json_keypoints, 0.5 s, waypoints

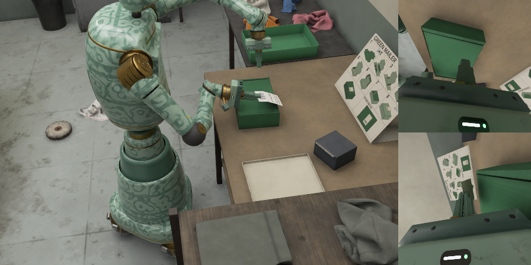R 529 -62 138, 98 -10 -17, -17 -3 -98, 0. L 560 144 163, 2 -35 -94, 100 2 1, 0. Base. Camera 311 -1563 1282, -2 75 -66, 100 -3 -6
{"right": {"points": [411.1, -49.9, 158.5, 530.5, -61.4, 147.9, 527.0, -62.1, 128.1]}, "left": {"points": [557.2, 185.7, 276.0, 569.6, 144.2, 163.6, 549.6, 143.7, 163.4]}, "base": [0.0, 0.0, 0.000]}

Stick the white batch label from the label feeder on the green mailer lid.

{"right": {"points": [364.8, 46.4, 156.8, 482.5, 22.8, 146.4, 479.0, 22.6, 126.7]}, "left": {"points": [557.3, 185.9, 275.8, 569.7, 144.3, 163.5, 549.7, 143.8, 163.2]}}
